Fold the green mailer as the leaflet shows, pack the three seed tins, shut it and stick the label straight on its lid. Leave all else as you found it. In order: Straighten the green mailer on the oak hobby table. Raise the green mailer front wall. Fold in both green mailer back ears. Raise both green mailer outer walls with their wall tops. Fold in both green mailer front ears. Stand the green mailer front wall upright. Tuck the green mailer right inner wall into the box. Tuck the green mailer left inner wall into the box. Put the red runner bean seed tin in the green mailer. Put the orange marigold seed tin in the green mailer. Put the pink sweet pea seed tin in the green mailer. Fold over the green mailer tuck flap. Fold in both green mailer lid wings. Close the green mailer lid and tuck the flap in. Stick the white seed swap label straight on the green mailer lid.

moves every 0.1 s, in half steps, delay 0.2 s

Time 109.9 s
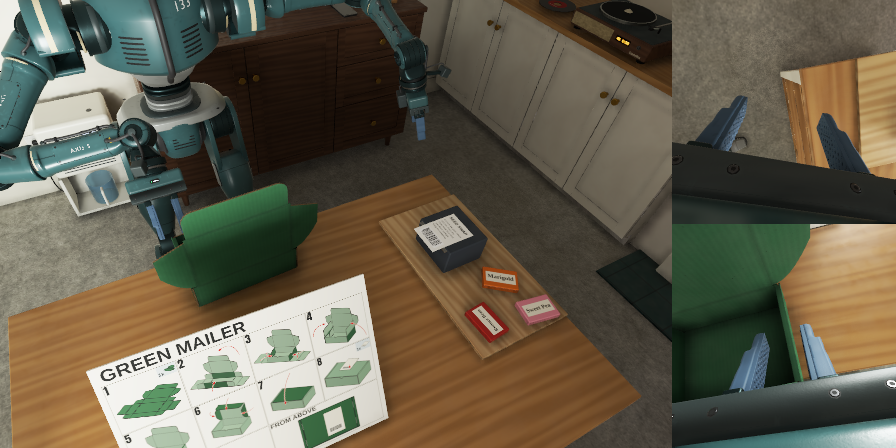C548 R421686407532571437411500455034e330657425 L564686508525597499507497400075e518620575

L575500579502494502500
L575502579502494502500
L575502579502494502500
L576502577502494502500
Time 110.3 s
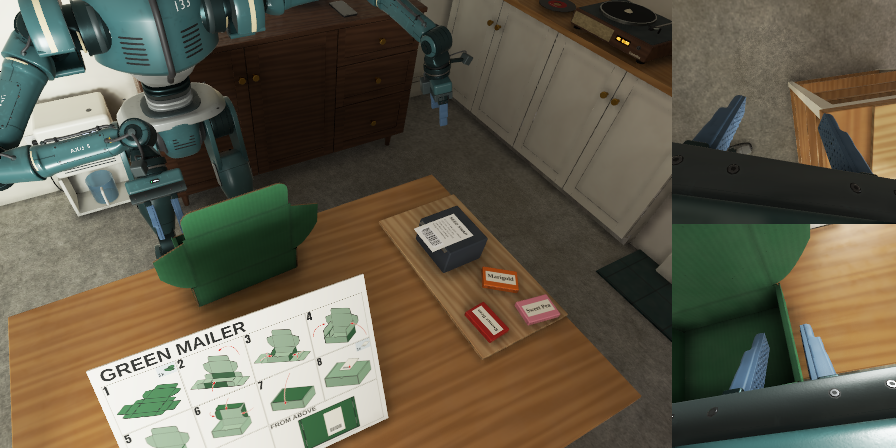C548 R421686407532571437411500455034e330657425 L580685526523597501512498401078e517615578

L571500572502494502500
L542502545
L513502515502498500500
hold
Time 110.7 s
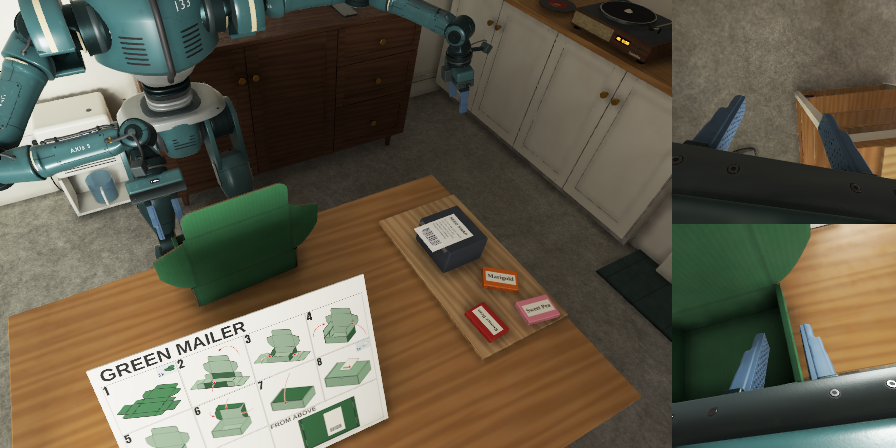C548 R421686407532571437411500455034e330657425 L596686542520598503516499401078e518620575

hold
hold
B499502497
B497505493
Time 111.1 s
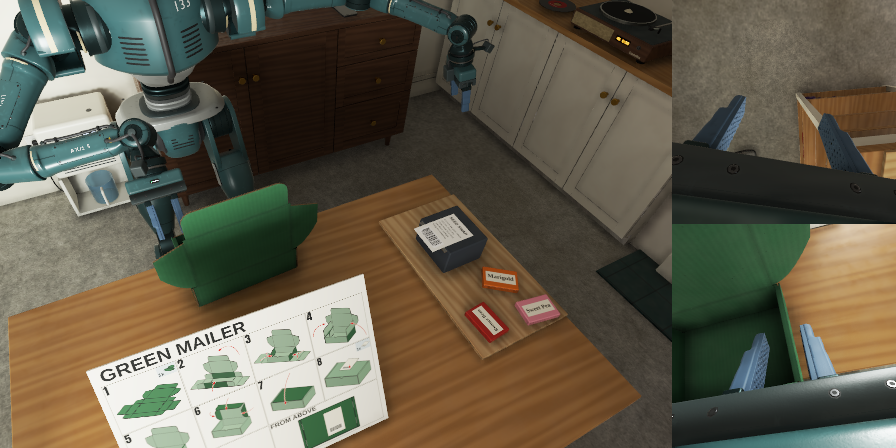C548 R421686407532571437411500455034e330657425 L596686542520598503517500401078e519622574

B496508488
B495511483
B493514477
B492517472
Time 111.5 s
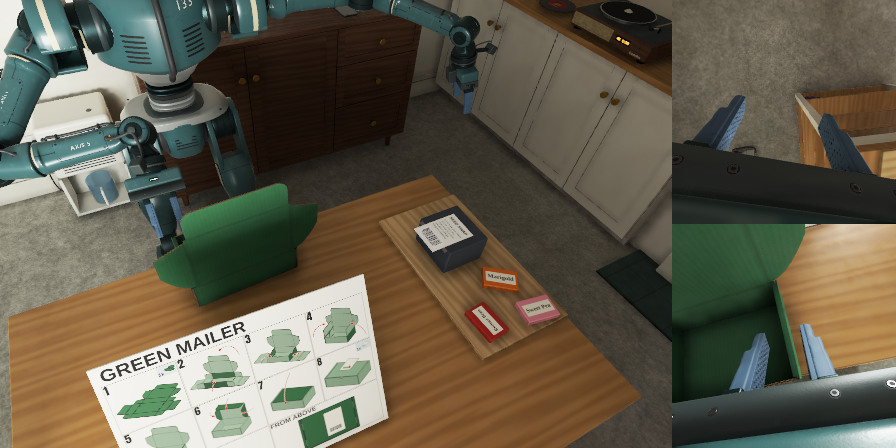C548 R419686408530571436410500457034e330657428 L598686539520598503514500401078e521622573

B491520468
B490522464
B488525459
B487528455
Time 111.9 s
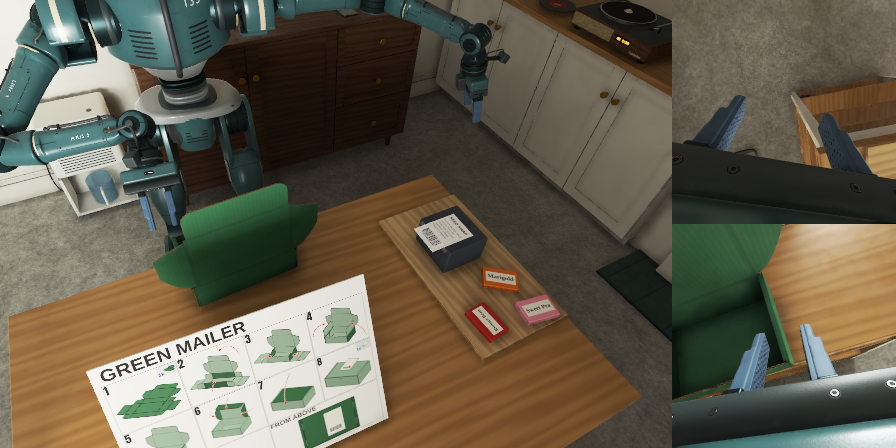C548 R414686413525571434406500466034e327657439 L604686527521598501505500400078e529622569

B486530452
L502500500 B486532449
B485534445
B484536442
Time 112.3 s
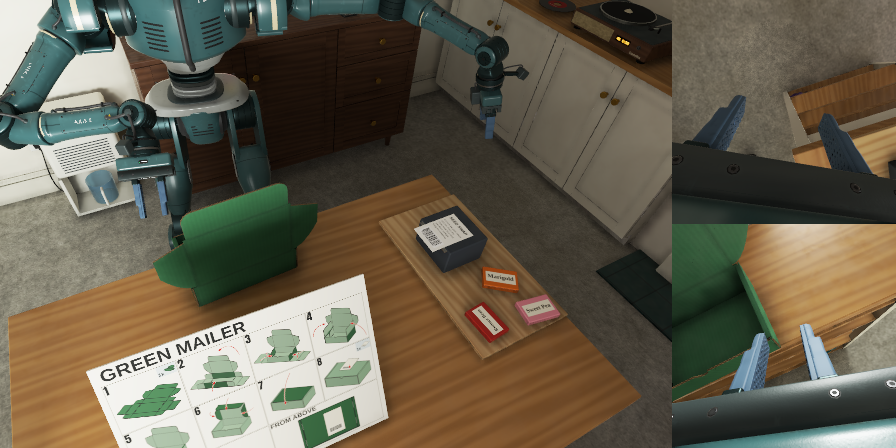C548 R406686421515571431402500479034e323657459 L610686508521598498491500400078e541622560

B483537440
B483538439
B483539438
B483540436
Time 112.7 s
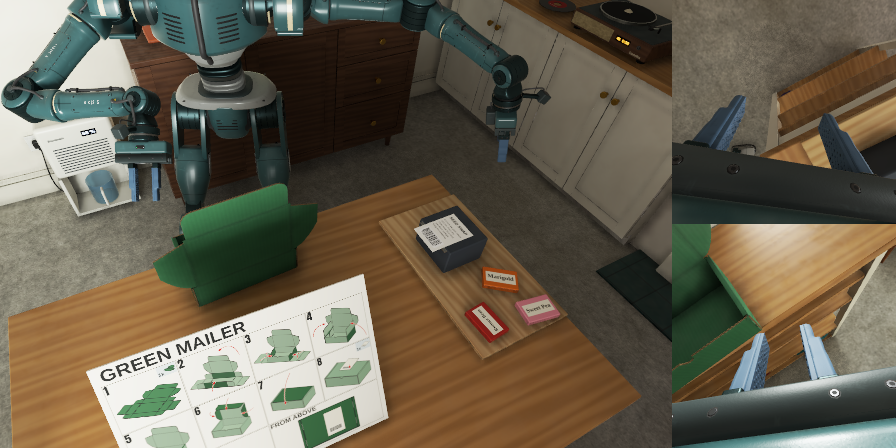C548 R398686434503571429400500496034e323657484 L614686483520598495474500403078e556622546

B483541435
B482541435
B482540436
B483540436
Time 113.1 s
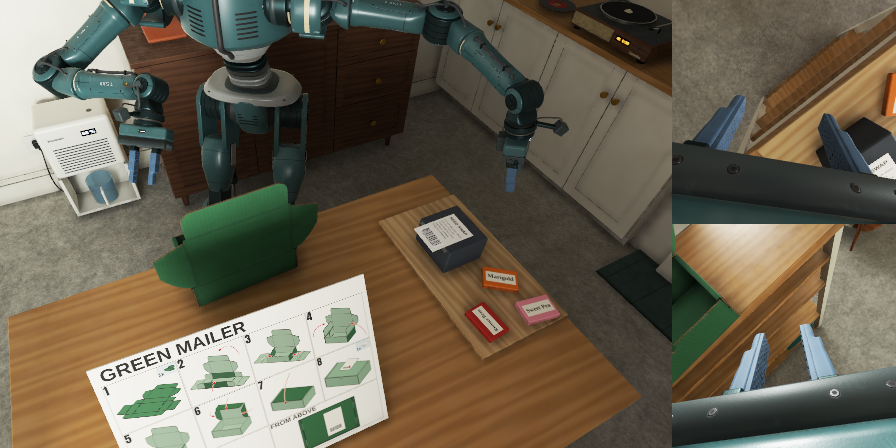C548 R392686448489571430401500516034e329657512 L614685455519598491456500410078e568622528

B483539437
B483538439
B484537441
B484536442
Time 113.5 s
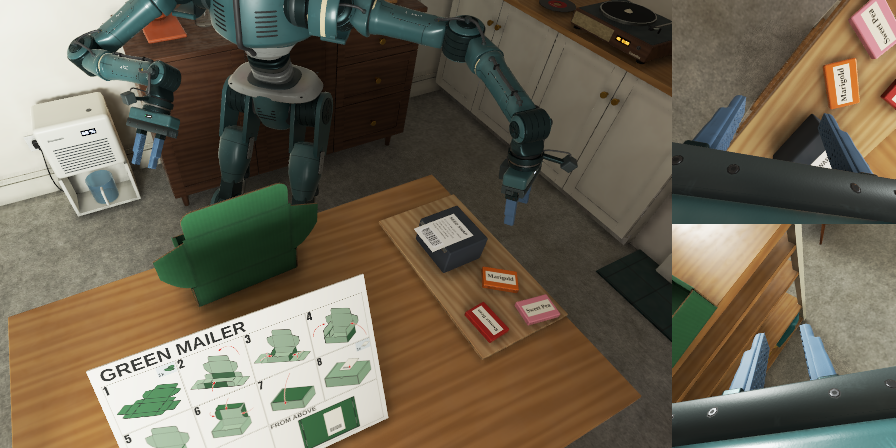C548 R389686463476571433406500535034e339657539 L608686427516598488439500421078e578622508

B485535445
B485533448
B486530451
B487527455
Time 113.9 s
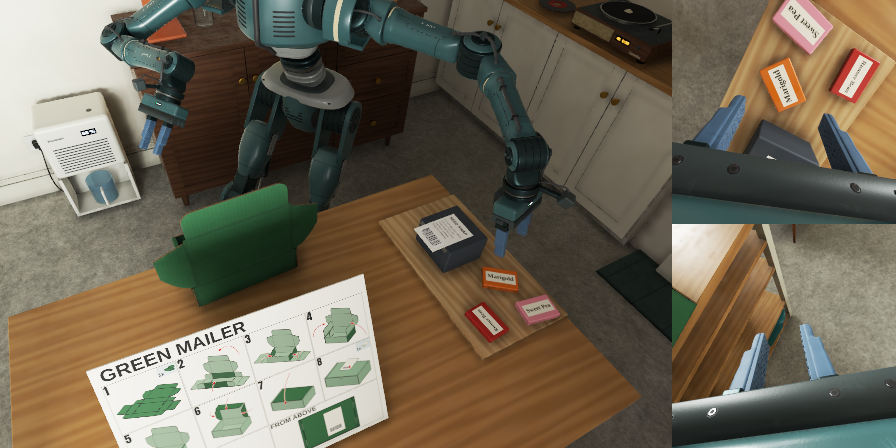C548 R389686477465571439413500550034e353657561 L599686404514598485427500432078e582622489

B489525459
B490523463
B491520468
B492517473
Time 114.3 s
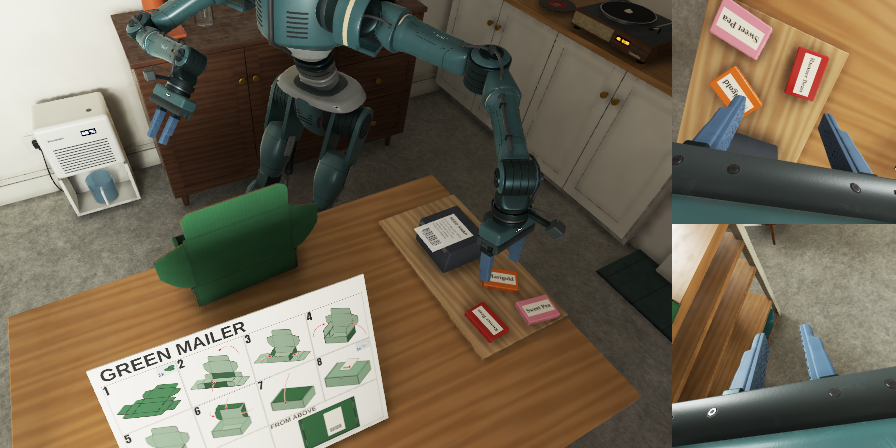C548 R391686488457571444421500561034e366657576 L588686388512598483418500443078e584622473

B493514477
B494511482
B496508487
B498505492
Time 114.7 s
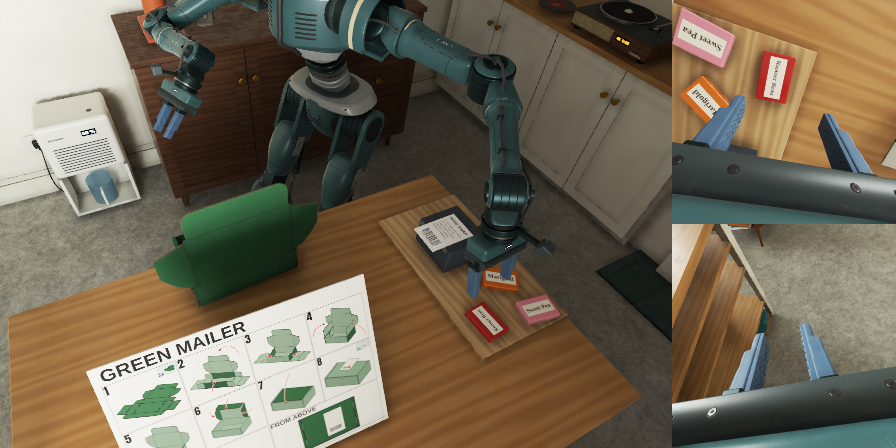C548 R392686494452571448426500567034e376657584 L581686379511598482414500449078e583622463

hold
hold
hold
hold
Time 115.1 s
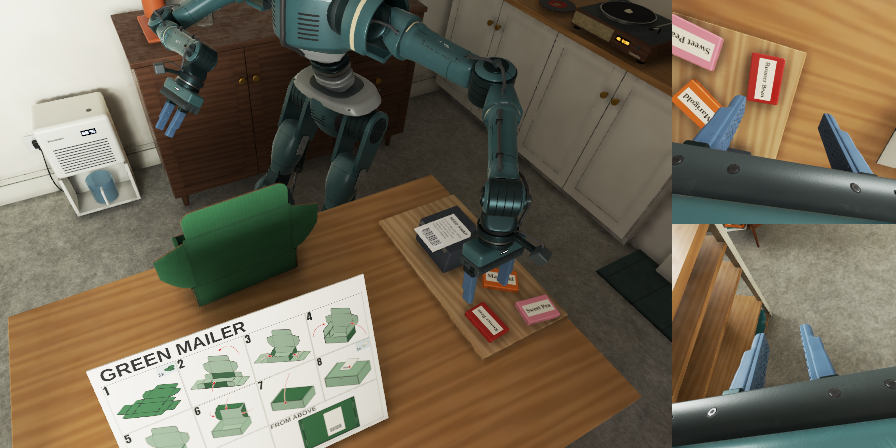C548 R393686496451571448427500569034e379657587 L579686376510598482413500451078e583622460

L502506500
L516534501500498500500
L530564504500496500497
L536578505500496500500
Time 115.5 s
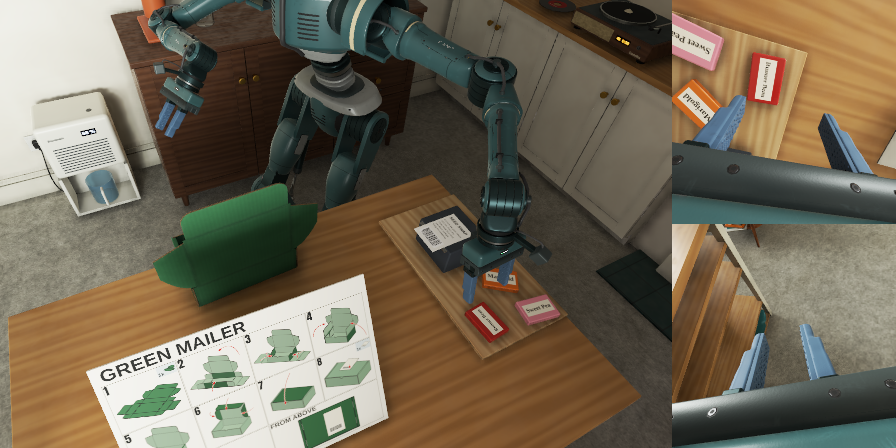C548 R393686496451571448427500569034e379657587 L580687376510598482413500451078e583622460

L534576505500496500500
L522566501
L511560498
L505554495
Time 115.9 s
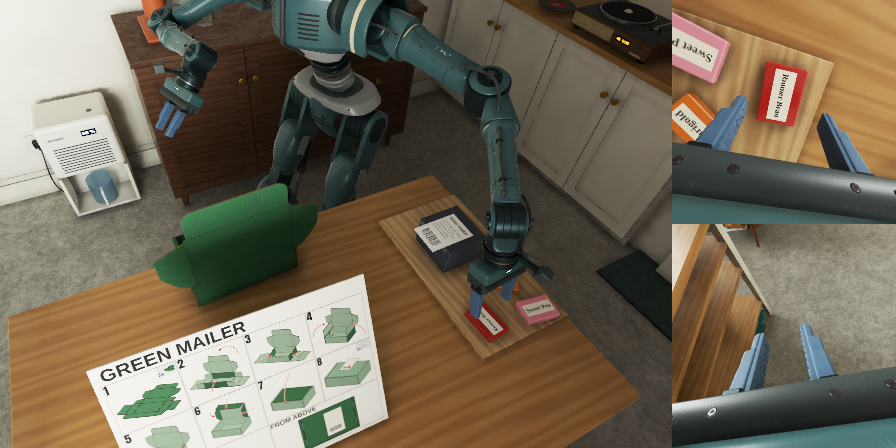C548 R393686496451571448427500569034e379657587 L587703377511598483414500448075e582626459

L503548495
L501528496
L500510498
hold
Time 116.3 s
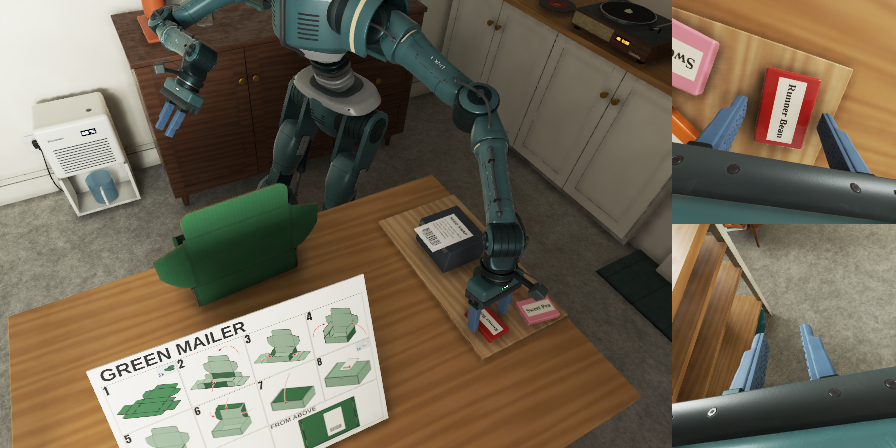C548 R393686496451571448427500569034e379657587 L588714377511598483414500448075e578635457

L500500500500500500472
hold
hold
hold
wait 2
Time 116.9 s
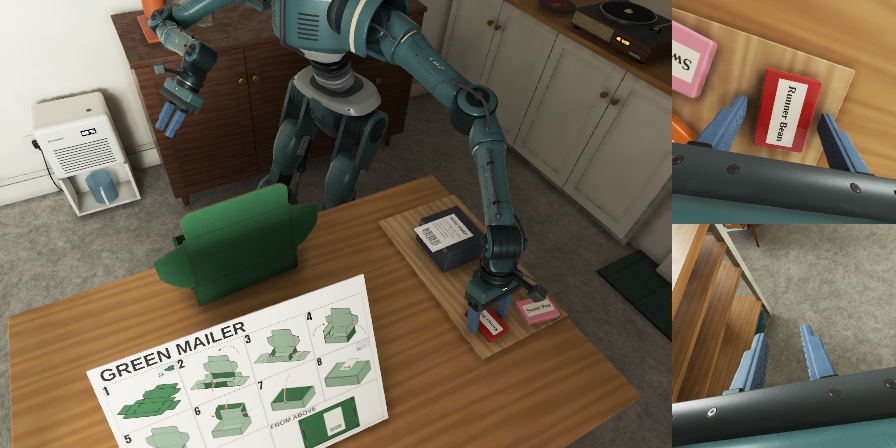C548 R393686496451571448427500569034e379657587 L589714376511598482414500448074e577636457

hold
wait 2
L500500500500500500493
L500500500500500500504
hold
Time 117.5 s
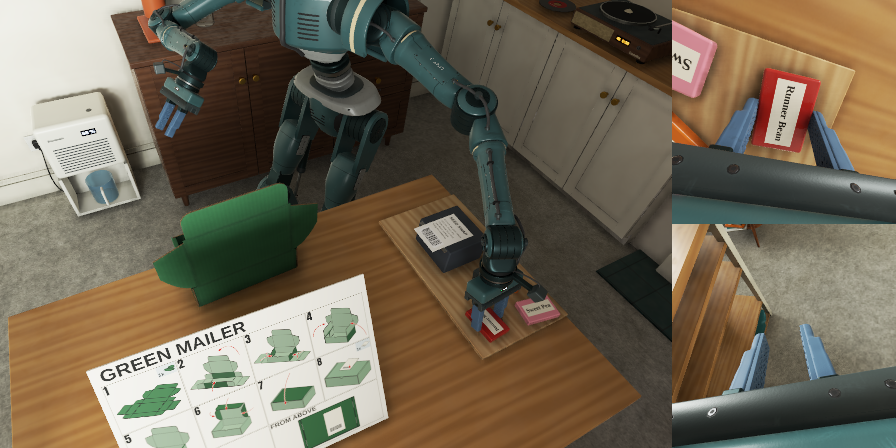C548 R393686496451571448427500569034e379657587 L589714376511598482414500448054e577636457

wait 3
L500452500
L498406502
L494388507
L480398516
L458422534
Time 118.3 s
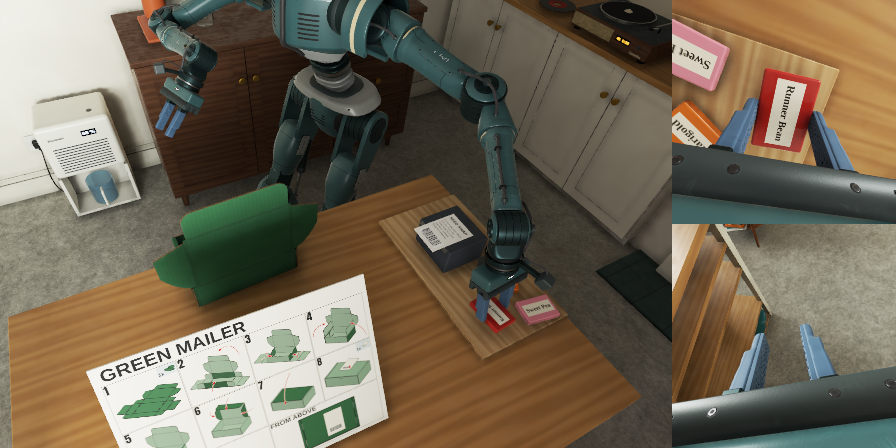C548 R393686496451571448427500569034e379657587 L588701377511598482414500448054e580629458

L434448554
L421470565
L418480569e514444530
L416484568
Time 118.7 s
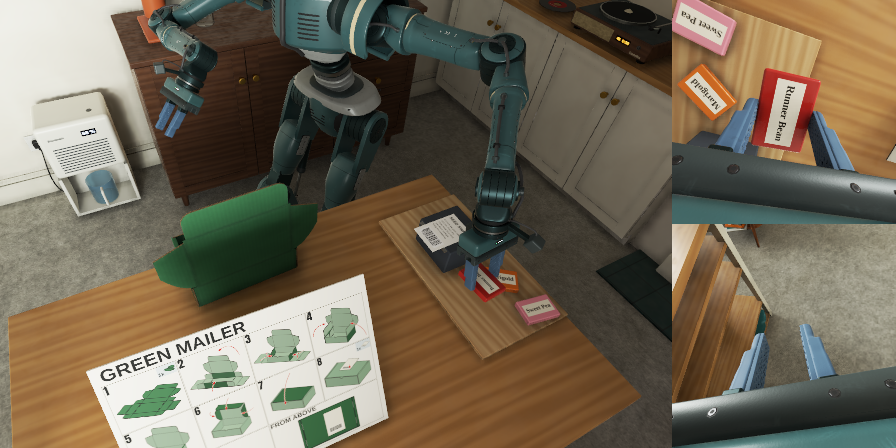C548 R393686496451571448427500569034e379657587 L577686385511598482415500448054e587611464

L416482568
L416482568500502500500
L416484568
L416484568
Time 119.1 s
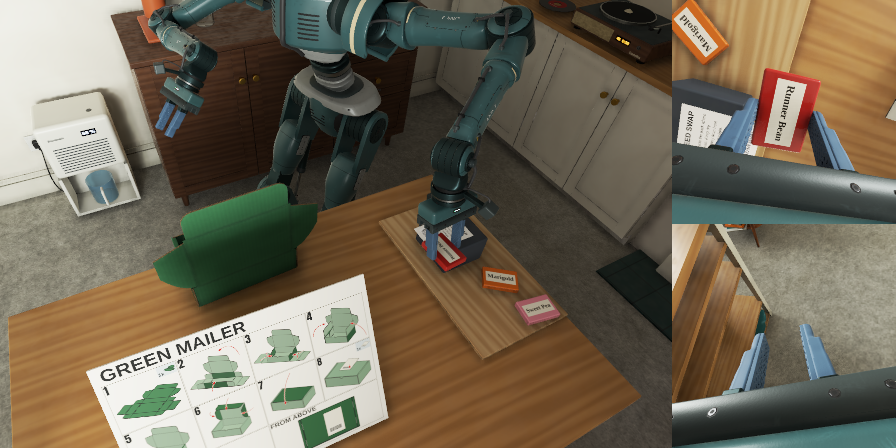C548 R393686496451571449427500569034e379657587 L560683401511598482415500448054e589601470

L417482566
L417482566
L416484568
L416484568
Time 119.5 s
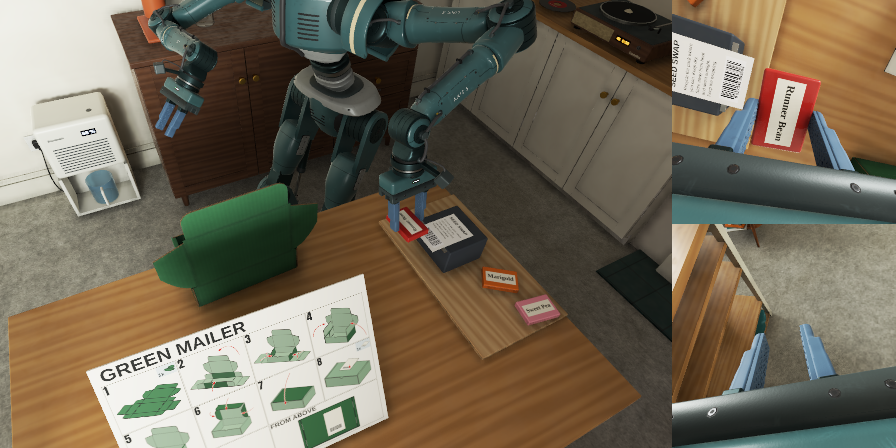C548 R393686496451571448427500569034e379657587 L542679416511598482414500449054e589597471

L415484564
L415488556
L418492548
L417498534e442670447
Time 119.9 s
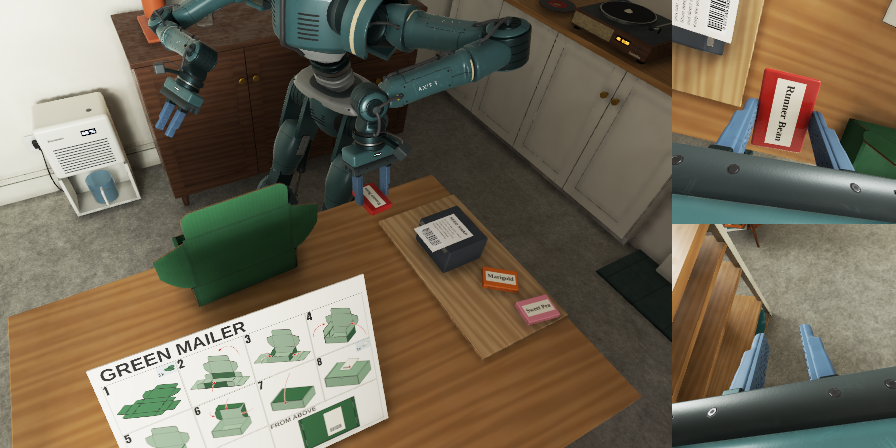C548 R393686496451571448427500569034e379657587 L523675430511598482414500449054e587604466

L412502522e411642447
L402504510e395594447
L396510499500502500500e391554453
L395516486e396524458
